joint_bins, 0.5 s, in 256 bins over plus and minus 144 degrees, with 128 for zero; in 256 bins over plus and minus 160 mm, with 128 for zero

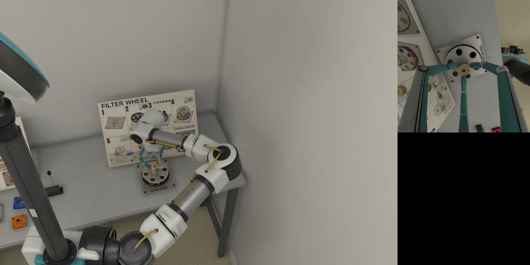R joints 109 42 -114 113 97 -74 -87, 555 -165 83, 0 0 -100, -90 44 0, 35, tips 0 -24 200, 21 12 199, -20 12 199. Torso joints 351. Base. Camera -454 -385 1531, 64 3 -76, 8 -100 4

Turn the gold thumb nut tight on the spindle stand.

126 129 130 128 127 127 78 51 128 128 128 128 128 128 128 128 128 128 128 128 128
